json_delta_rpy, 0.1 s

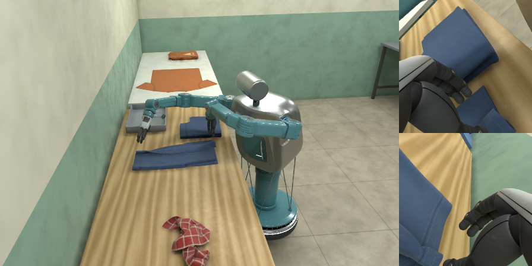R 722 -372 101, 35 -7 -93, 70 68 21, 47, tips 15 16 124, 21 78 125, 4 78 125. L 349 -174 94, 7 12 -99, 49 86 14, 47, tips 15 -16 124, 21 -78 125, 4 -78 126. Base. Camera 1515 1158 1018, -55 -69 -46, -77 63 -2

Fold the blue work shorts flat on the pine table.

{"right": {"position": {"x": -2.9, "y": 0.5, "z": 2.5}, "rotation": {"roll": -0.2, "pitch": 1.1, "yaw": -1.1}}, "left": {"position": {"x": 0.4, "y": 1.2, "z": 3.7}, "rotation": {"roll": -0.9, "pitch": 0.4, "yaw": 0.8}}}
